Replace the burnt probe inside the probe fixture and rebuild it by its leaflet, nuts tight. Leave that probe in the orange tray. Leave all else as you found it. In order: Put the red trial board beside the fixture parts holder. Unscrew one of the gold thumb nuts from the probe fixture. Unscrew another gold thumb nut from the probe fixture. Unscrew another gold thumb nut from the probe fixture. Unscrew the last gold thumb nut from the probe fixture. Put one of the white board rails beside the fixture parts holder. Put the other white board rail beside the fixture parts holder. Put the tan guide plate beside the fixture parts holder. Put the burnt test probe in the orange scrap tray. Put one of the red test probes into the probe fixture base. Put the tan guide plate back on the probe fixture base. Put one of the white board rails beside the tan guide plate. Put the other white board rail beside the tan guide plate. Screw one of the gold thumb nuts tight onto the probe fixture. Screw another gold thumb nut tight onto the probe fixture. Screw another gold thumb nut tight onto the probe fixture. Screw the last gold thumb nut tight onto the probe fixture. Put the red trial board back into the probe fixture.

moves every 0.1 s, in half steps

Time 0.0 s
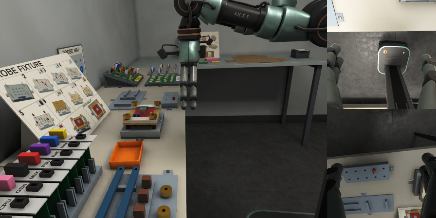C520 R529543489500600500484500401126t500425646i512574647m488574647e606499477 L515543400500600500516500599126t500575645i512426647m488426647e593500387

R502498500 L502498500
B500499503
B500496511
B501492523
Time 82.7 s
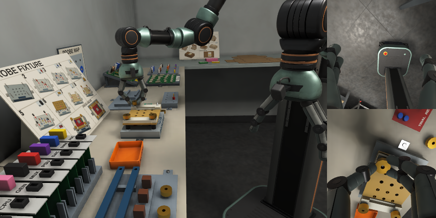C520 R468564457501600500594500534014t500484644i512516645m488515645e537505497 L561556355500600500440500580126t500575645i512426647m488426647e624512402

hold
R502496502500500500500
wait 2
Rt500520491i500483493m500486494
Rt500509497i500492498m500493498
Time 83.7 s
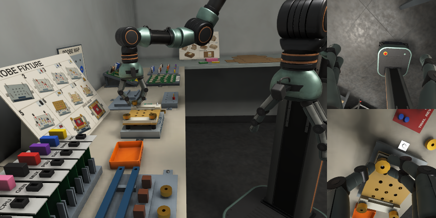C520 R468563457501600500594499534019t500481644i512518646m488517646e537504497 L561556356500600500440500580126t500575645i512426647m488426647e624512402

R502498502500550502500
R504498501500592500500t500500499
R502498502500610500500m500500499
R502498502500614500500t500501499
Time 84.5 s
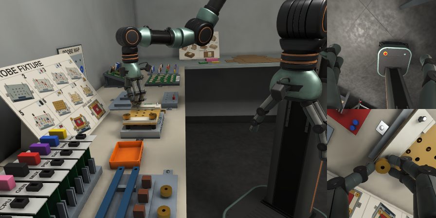C520 R468563457500600500558500419021t500481644i512519646m488519645e537505498 L561556356500600500440500580126t500575645i512426647m488426647e624512402

R504498499500618500500
R504498499500616500500
R504498499500616500500
R504498499500614500500
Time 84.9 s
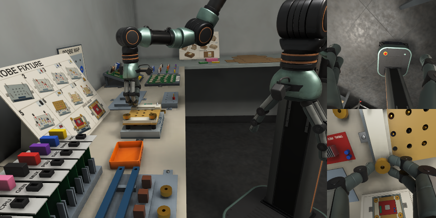C520 R469564457500600500467500406020t500481644i512519646m488518645e537505498 L561556356500600500440500580126t500575645i512426647m488426647e624512402

R504498499500616500500
R504496499500616500500
R504496499500616502500
R504498498500616502500
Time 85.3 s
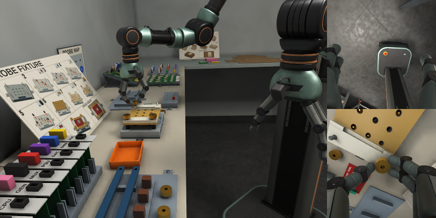C520 R469563457500600500411500454020t500481644i512519646m488518645e538505498 L561556356500600500440500580126t500575645i512426647m488426647e624512402

R502498498500614500500
R502498498500616500500
R502498500500618500500
R502498500500614500500
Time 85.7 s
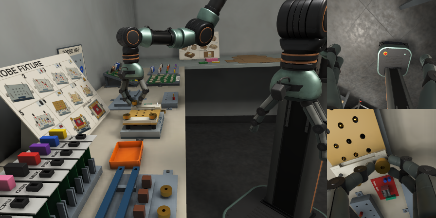C520 R469564457500600500411500546020t500481644i512519646m488518645e538505497 L561556356500600500440500580126t500575645i512426647m488426647e624512402

R502498500500606500500
R500496500500568500500
R500498500500528500500
R502498500t500501500
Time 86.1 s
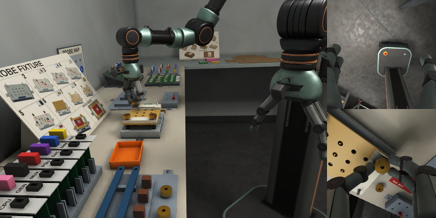C520 R469564457500600500444500583020t500481644i512519646m488518645e537505497 L561556356500600500440500580126t500575645i512426647m488426647e624512402

hold
Rt500497502i500497501m500503502
Rm500503501
R502498500500498500500i500496500
Rt500508498i500495498m500494499
R502496500500498500500t500518493i500489495m500487496
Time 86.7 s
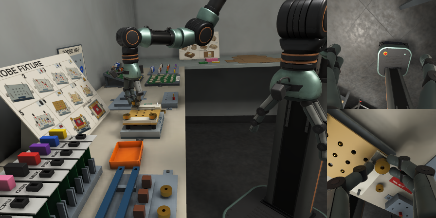C520 R469564456500600500445500583022t500479646i512516647m488520646e537505497 L561556356500600500440500580126t500575645i512426647m488426647e624512402

R504496501500496500500t500524489i500484493m500481493
R504496501500488500500t500518492i500486494m500486495
R502496502500450502500t500514495i500488496m500489497
R504496503500408502500t500514494i500487495m500489496
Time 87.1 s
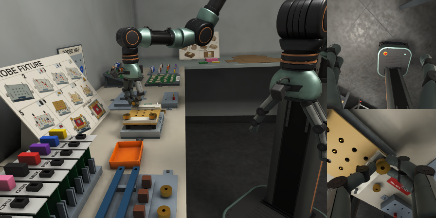C520 R469564456500600500432500573015t500484644i512515646m488516646e538505497 L561556355500600500440500580126t500575645i512426647m488426647e624512402

R504496503498390500500t500515494i500488496
R502496504500386500500t500516493i500487495m500488496
R502496502500386500500t500518492i500485494m500486495
R502496502500384500500t500520490i500484493m500485494
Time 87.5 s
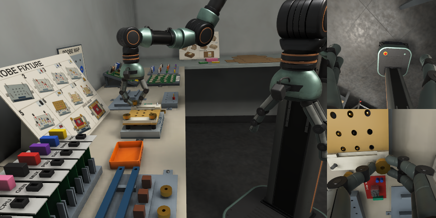C520 R469564457500600500401500510015t500483645i512515646m488516646e538505498 L561556356500600500440500580126t500575645i512426647m488426647e624512402

R502496502500384500500
R500496502500382500500
R500496502500386500500
R500496502500386500500t500520491
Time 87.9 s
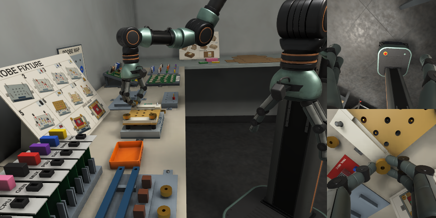C520 R469564457500600500435500424014t500484644i512514646m488516646e538505498 L561556356500600500440500580126t500575645i512426647m488426647e624512402

R500496502500386500500
R500496500500384500500
R500496500500384500500
R500498500500384500500
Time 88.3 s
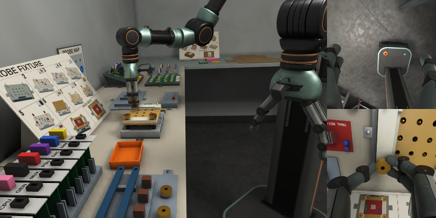C520 R469564457500600500503500400014t500484644i512514646m488516646e537505498 L561556356500600500440500580126t500575645i512426647m488426647e624512402

R502498500500386500500
R502498500500384500500
R502498500500386500500
R502496498498386500500
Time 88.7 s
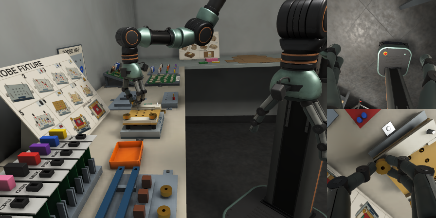C520 R468564457500600500583500444014t500484644i512514646m488516646e537505497 L561556356500600500440500580126t500575645i512426647m488426647e624512402

R502494498498384500500
R502492500500386500500
R504492499500392502500
R504494498500434502500
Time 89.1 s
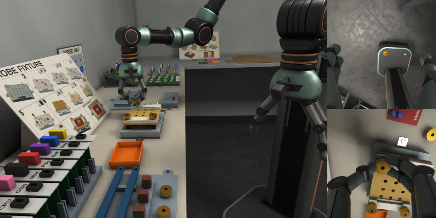C520 R468563457500600500597500524014t500484644i512514646m488516646e537505498 L561556356500600500440500580126t500575645i512426647m488426647e624512402

R504496499500476500500
R502496500500496500500
hold
R502496500
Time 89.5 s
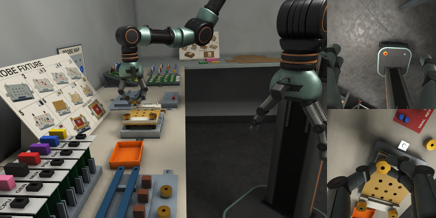C520 R468563457500600500594500535014t500484644i512514646m488516646e537505497 L561556356500600500440500580126t500575645i512426647m488426647e624512402

R502484502
R502472502500506500500
R495476511500538500500m500484493
R488486520500572500500
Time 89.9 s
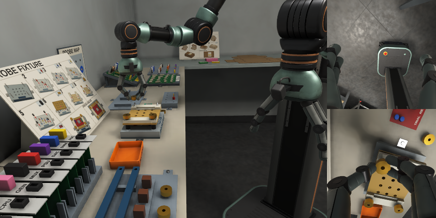C520 R468559457500600500597500524014t500484644i512514646m488516646e536504498 L561556355500600500440500580126t500575645i512426647m488426647e624512402

R485498528500594500500
R483506528500602500500
R483512528500602500500
R483514528500604500500
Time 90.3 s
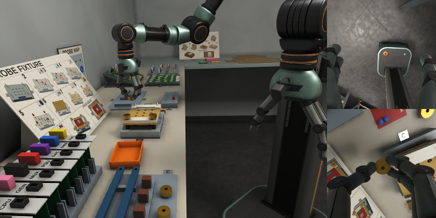C520 R463561464500600500584500446014t500484644i512514646m488516646e534503502 L561556356500600500440500580126t500575645i512426647m488426647e624512402

R483514528500602500500
R483514526500602500500
R485514526500604500500
R483514528500604500500
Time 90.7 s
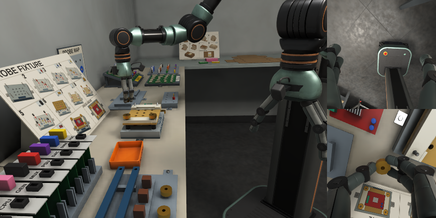C520 R460564469501600500533500406014t500484644i512514646m488516646e531501504 L561556356500600500440500580126t500575645i512426647m488426647e624512402

R483514528500602502500
R485518528500602502500
R485522528500602500500
R483526526500602500500
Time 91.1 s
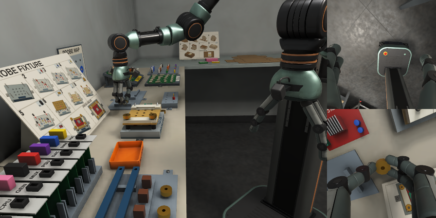C520 R455569476500600500451500413014t500484644i512514646m488516646e529499505 L561556356500600500440500580126t500575645i512426647m488426647e624512402

R487534522500588500500
R490542517500570500500
R497536510500540500500
R501524504500514502500
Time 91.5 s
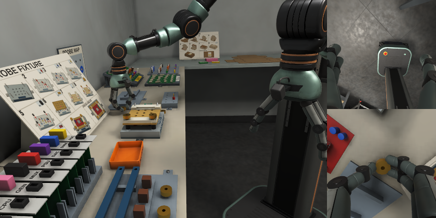C520 R453577479501600500420500440014t500484644i512514646m488516646e526496503 L561556356500600500440500580126t500575645i512426647m488426647e624512402

R502516500
R504514499
R504508499
hold
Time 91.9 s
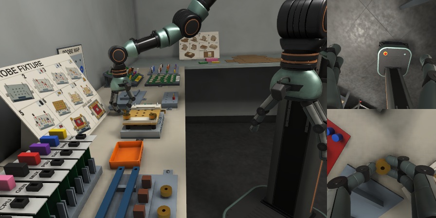C520 R453580479500600500420500441014t500484644i512514646m488515645e525496501 L561556356500600500440500580126t500575645i512426647m488426647e624512402

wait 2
Rt500510496i500492497m500492497
Rt500501500i500499500m500500501
Rt500499500i500502500m500501500
Rt500498500i500503500m500503500
Rt500497500i500504500m500504500
R504498501t500496500
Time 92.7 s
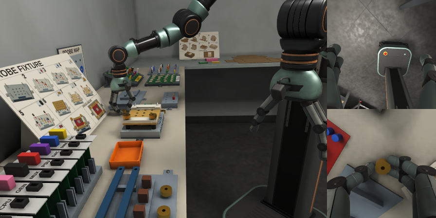C520 R453580479500600500420500441019t500482644i512517646m488518646e525496501 L561556356500600500440500580126t500575645i512426647m488426647e624512402

R504484501i500503500m500503500
R504466499t500497500
R504442498500504500500i500503500
R505422491500514500500m500501500
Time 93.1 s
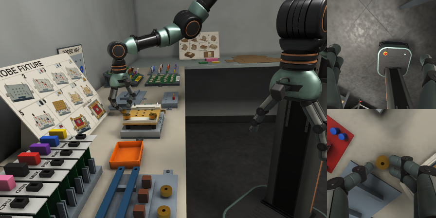C520 R453574479500600500419500441025t500478644i512520646m488521646e527497504 L561556356500600500440500580126t500575645i512426647m488426647e624512402

R511418472500544500500t500498501i500502501m500502501
R514430452500576498500
R516452437500594498500i500501501
R516474432500602500500
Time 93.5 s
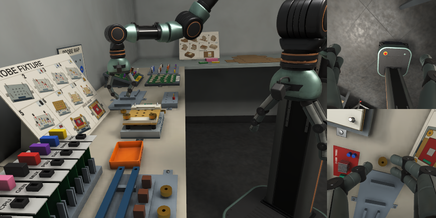C520 R455560470500600500401500486029t500476645i512522647m488523647e528498503 L561556356500600500440500580126t500575645i512426647m488426647e624512402

R517486431500606500500
R519488431500608500500
R517488431500608500500
R518490433500606500500
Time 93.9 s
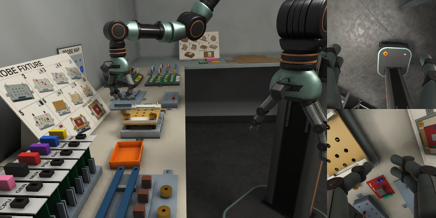C520 R458558455500600500420500560029t500476645i512523647m488523647e529498492 L561556356500600500440500580126t500575645i512426647m488426647e624512402

R518490433500606500500
R519490431500608500500
R518490433500606500500
R518492433500606500500
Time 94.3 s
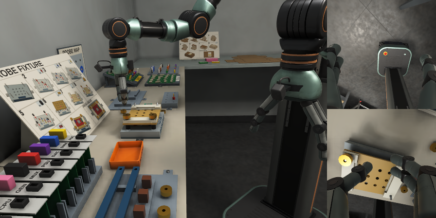C520 R461556440500600500486500599029t500476645i512523647m488523647e530496481 L561556355500600500440500580126t500575645i512426647m488426647e624512402

R518492433500606500500
R518498435500604500500
R515516444500590500500
R511532458500568500500
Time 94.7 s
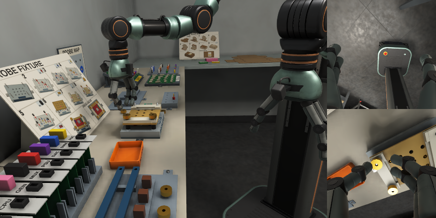C520 R464557427501600500555500583029t500476645i512523647m488523647e530492471 L561556355500600500440500580126t500575645i512426647m488426647e624512402

R507538477500540502500
R505534493
R502518504
R502504504
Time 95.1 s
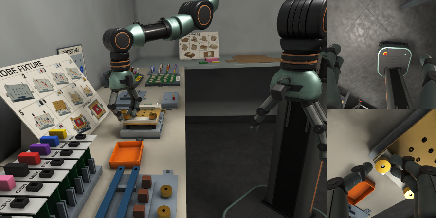C520 R465564423500600501569500572029t500476645i512523647m488523647e530490468 L561556355500600500440500580126t500575645i512426647m488426647e624512402

hold
hold
Rt500504500i500495500m500496500
Rt500505500i500494500m500495500
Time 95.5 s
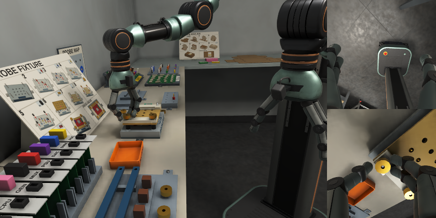C520 R465564424500600500569500572026t500478645i512521647m488521647e530490468 L561556355500600500440500580126t500575645i512426647m488426647e624512402

Rm500495500
R502496502498498500500t500505500i500494500m500495500
Rt500502500i500498499m500498500
R502498502500496500500t500507497i500493497m500495498
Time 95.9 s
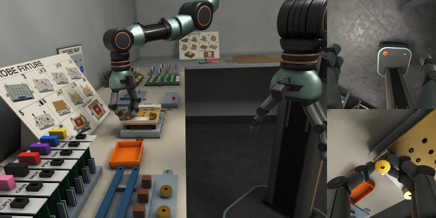C520 R465564424500600500568500573019t500481646i512518647m488517647e530490469 L561556356500600500440500580126t500575645i512426647m488426647e624512402

R502498502500490500500t500514494i500488495m500490496
R504498499500476500500t500518492i500485494m500487494
R504496501500442500500
R504496501500406500500i500486495m500487495
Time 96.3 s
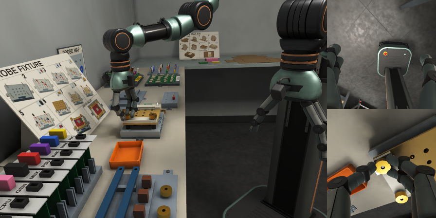C520 R465564424500600500542500591015t500484645i512516646m488515646e530490468 L561556355500600500440500580126t500575645i512426647m488426647e624512402

R504496501500390500500 L502498502
R504494501500386500500m500488496
R504494501500384500500
R504496501500384500500
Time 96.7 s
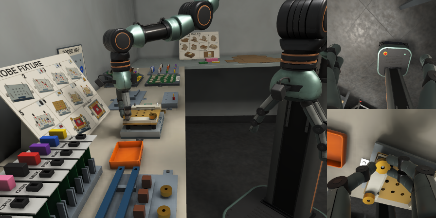C520 R466564423501600500470500595015t500484645i512515646m488515646e530490468 L561556355500600500440500580126t500575645i512426647m488426647e624512402

R504496501498384500500
R504496503498384500500
R504496503498386500500
R502496504500384502500
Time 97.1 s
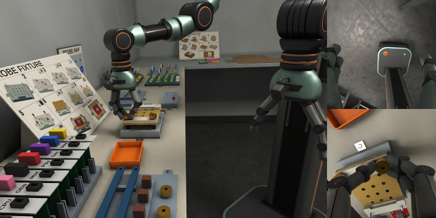C520 R466564424501600500405501531015t500484645i512515646m488515646e530491469 L561556356500600500440500580126t500575645i512426647m488426647e624512402

R502496504500384502500t500518492i500486495m500487495
R502496504500384500500t500517493i500487496m500488496
R500496502500384500500t500517492i500487495m500487495
R500496502500386500500t500516493m500488495
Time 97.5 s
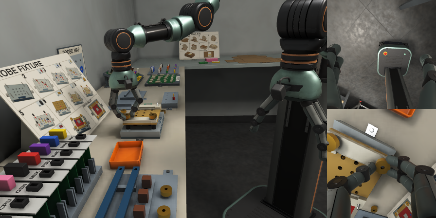C520 R466564424500600500414500450015t500483645i512515646m488515646e530491469 L561556356500600500440500580126t500575645i512426647m488426647e624512402

R500496502500384500500t500518492i500486495m500487495
R500496502500384500500
R500496502500386500500t500520491i500485494m500486494
R500496502500384500500t500522489i500483493m500484493
